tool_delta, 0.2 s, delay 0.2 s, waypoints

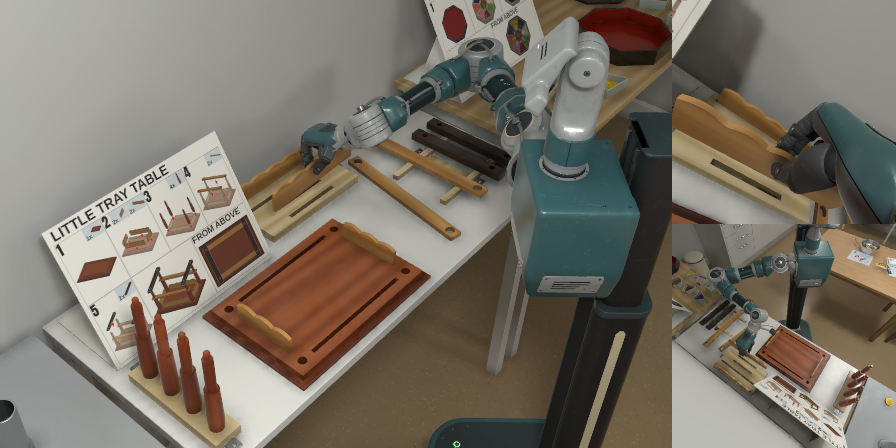R -44 1173 1513, -16 98 15, -73 -22 64, 4, tips 14 36 125, 20 55 126, 4 56 127, -10 40 66, -21 39 60. Base. Camera 1308, 0 66 75, 100 -1 0

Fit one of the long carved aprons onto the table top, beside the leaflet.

R570436486497499499496t499508497i500495498m499496499r500500500l500500500 B500500500
